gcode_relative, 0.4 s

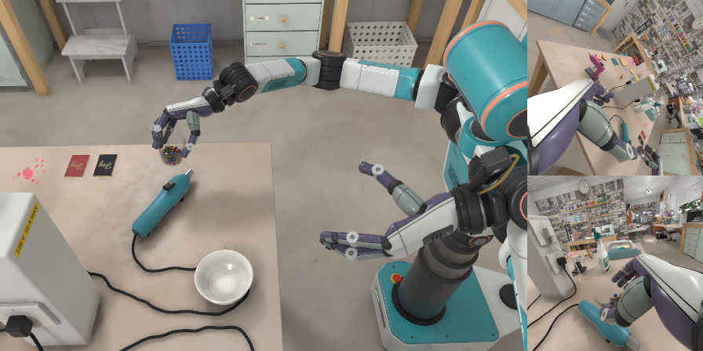R 791 -33 1011, 31 73 -61, 95 -22 21, 52, tips 16 12 123, 20 79 123, 4 79 123, -13 76 119, -28 74 108. L 470 300 1223, 75 -64 -17, -54 -74 40, 93, tips 15 10 122, 21 -103 119, 4 -105 123, -13 -106 119, -28 -101 98. Camera 597 637 1673, -2 -66 -75, -100 3 0

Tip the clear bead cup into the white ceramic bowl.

T1 G91 G1 X-27.1 Y87.6 Z-0.1 A-8.5 B-4.5 C7.2 S37.3
